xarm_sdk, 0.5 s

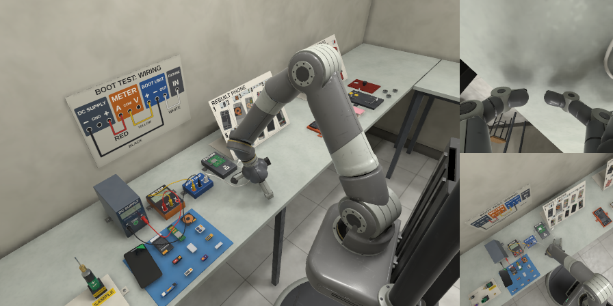R 426 -158 841, -29 -20 -94, 73 -67 -8, 21, tips 0 -23 158, 30 125 157, 0 21 160, -30 125 157. Base. Camera 84 592 1721, 43 -64 -63, -85 -52 -6
arm.set_servo_cartesian([425.5, -158.0, 840.9, -174.9, 19.9, 49.2])
arm.set_gripper_position(119)
arm.move_thumb(0.0, -23.3, 157.5)
arm.move_index(30.3, 125.0, 156.5)
arm.move_middle(0.0, 21.3, 159.7)
arm.move_ring(-30.3, 124.6, 157.0)
base.move(0.0, 0.0, 0.0)

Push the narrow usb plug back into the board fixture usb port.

arm.set_servo_cartesian([369.4, -162.8, 841.3, -174.7, 19.9, 49.2])
arm.move_thumb(0.0, -23.2, 157.6)
arm.move_index(30.3, 124.5, 157.0)
arm.move_middle(0.0, 21.8, 159.8)
arm.move_ring(-30.3, 125.2, 157.1)
base.move(0.2, 0.0, 0.0)
